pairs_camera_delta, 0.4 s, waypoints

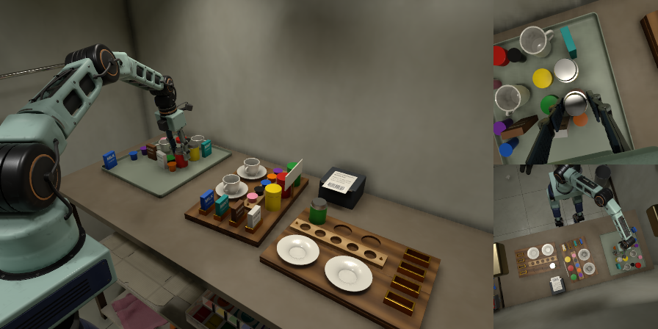R -258 -45 1287, 12 79 60, 80 28 -53, 52. Base. Camera 1424, -1 -87 -49

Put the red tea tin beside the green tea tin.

position x=+0 y=-5 z=-3 grip=-8 | base forward=+0 left=+0 turn_left=+0.0
